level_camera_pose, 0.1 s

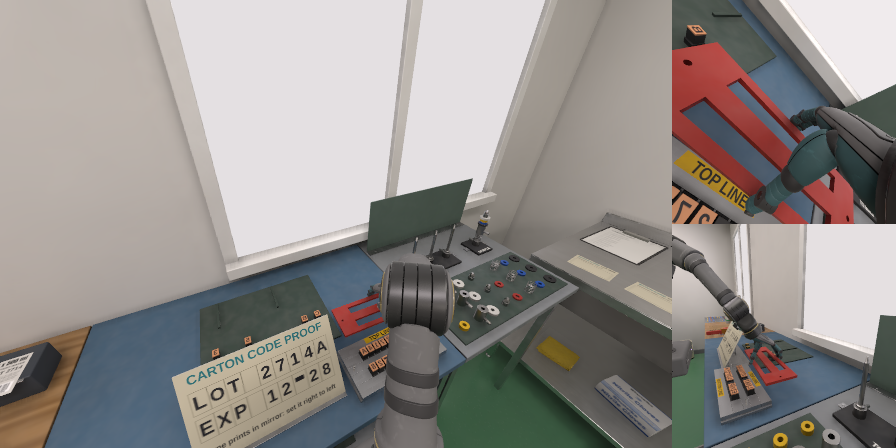R 140 646 546, 2 100 -6, -41 6 91, 81, tips 13 -15 101, 18 92 102, 4 93 103. Base. Head -26 31. Camera 742, 0 52 85, 100 0 0
R535661386502600494459506591081t500500500i500500500m500500500 B500500500 E500500

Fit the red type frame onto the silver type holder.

R541666369504600494457508590081t500513503i499485504m500497501
